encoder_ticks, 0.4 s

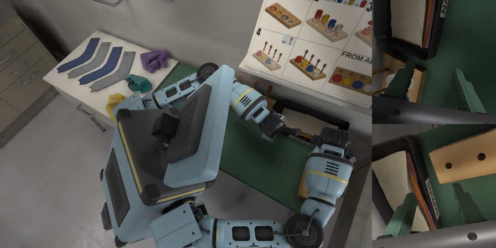R joints 133 32 -89 74 91 -79 101, 682 -184 912, 28 16 -95, -81 -49 -32, 52. L joints 140 -1 -98 79 79 -95 19, 583 -27 912, 43 26 -87, -74 -45 -50, 53. Torso joints 290. Base. Camera 154 -360 1813, 9 51 -85, 91 -40 -15
3559,2408,1032,2888,3087,1154,3202,52,3638,2031,935,2943,2943,963,2267,53,290,0,0,2048

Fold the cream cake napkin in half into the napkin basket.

3592,2448,1029,3033,3114,1065,3348,68,3663,2091,966,3111,2989,939,2331,68,289,0,0,2048
